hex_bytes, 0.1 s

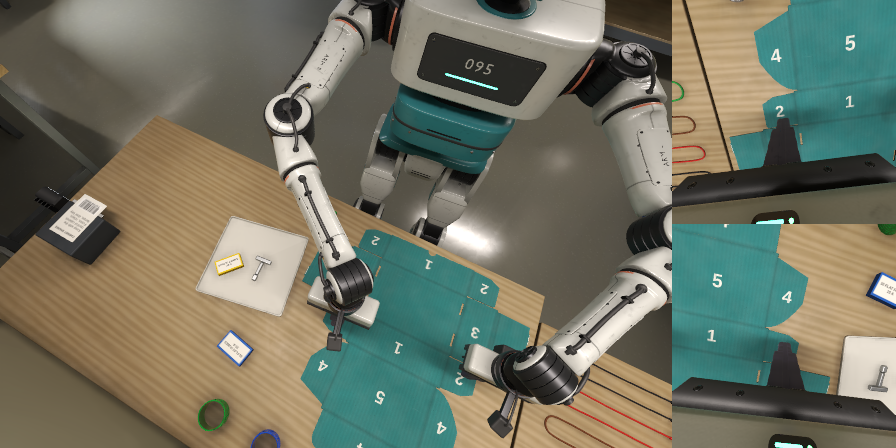R 25 751 106, -4 99 -10, -93 -1 38, 0. L 310 748 -1, 0 100 1, -90 -1 43, 0. Base. Camera 809, 3 91 42, 100 -3 0

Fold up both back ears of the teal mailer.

7D77F27FE8017D8814FF480580580880680B800FFF800800800
